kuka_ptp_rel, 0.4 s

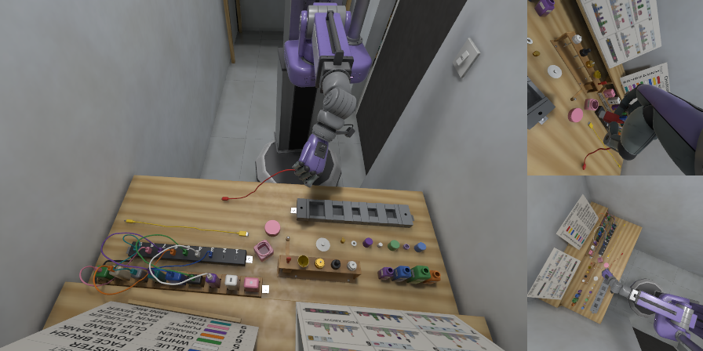R joints 9 95 23 -28 -57 -3, 641 -181 250, -8 -49 -87, 99 -15 -1, 0, tips 18 34 104, 19 61 104, 7 32 70, -8 29 64, -17 31 56. Torso joints 692. Base. Camera 1051 -312 891, -55 3 -83, 9 100 -2

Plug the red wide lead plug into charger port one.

PTP_REL {A1 -6.40, A2 1.62, A3 12.9, A4 -17.80, A5 -5.59, A6 3.16}
